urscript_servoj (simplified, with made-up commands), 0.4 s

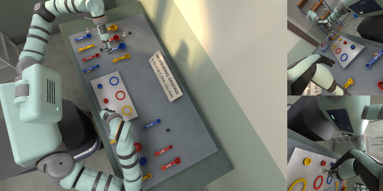R joints 87 67 -23 127 -89 95 88, 435 -93 151, 40 32 -86, -72 69 -8, 0, tips 13 32 105, 13 46 106, 5 37 55. L joints 95 87 -43 97 -84 105 99, 538 252 158, 0 0 -100, 0 100 0, 81, tips 13 10 103, 18 -89 104, 3 -90 105. Torso joints 52. Base. Camera 456 -266 898, 19 24 -95, 90 -42 8
right: servoj([1.5231, 1.1745, -0.4051, 2.2162, -1.5472, 1.6628, 1.5367])
right: rq_move(255)
right: set_thumb([0.013, 0.032, 0.105])
right: set_index([0.013, 0.046, 0.106])
right: set_middle([0.005, 0.037, 0.055])
left: servoj([1.6622, 1.5121, -0.7516, 1.6949, -1.4583, 1.8270, 1.7252])
left: rq_move(0)
left: set_thumb([0.013, 0.010, 0.103])
left: set_index([0.018, -0.089, 0.104])
left: set_middle([0.003, -0.090, 0.105])
set_torso([0.052])
set_base([0.000, 0.000, 0.0000])

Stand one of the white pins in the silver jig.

right: servoj([1.5215, 1.1709, -0.4154, 2.2007, -1.5511, 1.6645, 1.5226])
right: set_thumb([0.014, 0.041, 0.103])
right: set_index([0.015, 0.037, 0.103])
left: servoj([1.6645, 1.4985, -0.7608, 1.6771, -1.4667, 1.8314, 1.7162])
set_base([-0.022, 0.001, 0.0001])
